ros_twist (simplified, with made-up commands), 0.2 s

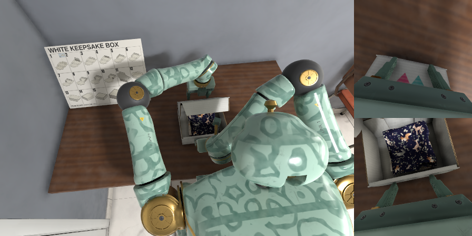R 385 47 55, 50 -1 -87, 0 -100 1, 81. L 598 49 92, 13 1 -99, -1 -100 -1, 79. Base. Camera 108 194 764, 50 -4 -87, -13 -99 -2

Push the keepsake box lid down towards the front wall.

right_twist: {linear: {x: 0.013, y: 0.000, z: -0.001}, angular: {x: 0.01, y: -0.04, z: 0.00}}
right_gripper: {position: 0.081}
left_twist: {linear: {x: -0.002, y: 0.002, z: 0.000}, angular: {x: 0.00, y: 0.00, z: 0.00}}
left_gripper: {position: 0.079}
cmd_vel: {linear: {x: 0.000, y: 0.000}, angular: {z: 0.00}}
